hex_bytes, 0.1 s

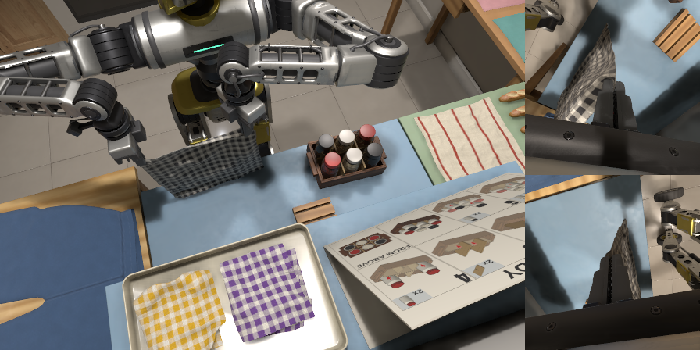R -320 722 351, 4 99 -11, -28 12 95, 2. L -68 721 426, 3 99 -11, 66 -11 -74, 2. Base. Camera 1849, -4 92 39, 100 4 0

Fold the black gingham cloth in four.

8047BF82E8237E5804FFC7DE84781C7DD7EC801FAB800800800
